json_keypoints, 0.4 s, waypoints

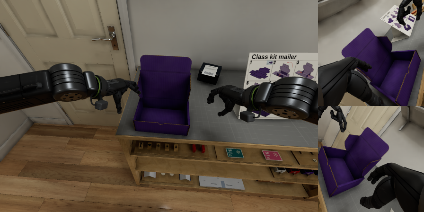R 474 -148 191, 18 17 -97, 84 49 24, 39, tips 12 13 105, 20 65 105, 6 66 105, -9 34 55, -18 33 50. L 472 153 191, 17 -18 -97, -84 49 -24, 81, tips 13 11 103, 20 -88 105, 5 -90 105, -9 -34 56, -18 -32 50. Base. Head 6 46. Camera 133 10 531, 69 7 -72, 11 -99 0
{"right": {"points": [452.6, -168.6, 306.9, 448.7, -162.2, 183.5, 498.5, -133.0, 197.8], "thumb": [12.4, 13.4, 104.8], "index": [19.9, 65.4, 105.4], "middle": [5.6, 65.7, 105.0], "ring": [-8.6, 33.8, 55.5], "little": [-18.1, 33.0, 50.2]}, "left": {"points": [451.3, 175.2, 307.4, 429.4, 177.8, 179.2, 513.7, 128.3, 203.3], "thumb": [12.9, 10.6, 103.2], "index": [20.1, -87.6, 104.8], "middle": [4.9, -89.8, 105.2], "ring": [-8.5, -33.9, 55.5], "little": [-18.2, -32.5, 49.6]}, "base": [0.0, 0.0, 0.000], "head": [0.105, 0.803]}

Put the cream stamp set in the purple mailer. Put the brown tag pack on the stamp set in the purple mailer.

{"right": {"points": [452.7, -169.2, 306.6, 448.8, -162.5, 183.2, 498.5, -133.4, 197.6], "thumb": [12.5, 13.5, 104.8], "index": [20.7, 64.9, 106.0], "middle": [5.7, 65.7, 105.0], "ring": [-8.7, 33.8, 54.7], "little": [-17.9, 33.0, 50.3]}, "left": {"points": [451.3, 174.5, 307.4, 429.5, 177.3, 179.2, 513.7, 127.9, 203.2], "thumb": [12.9, 10.3, 103.9], "index": [20.2, -89.1, 104.3], "middle": [5.2, -89.8, 105.5], "ring": [-8.6, -33.8, 55.5], "little": [-18.0, -32.5, 49.6]}, "base": [1.3, -65.6, 0.002]}
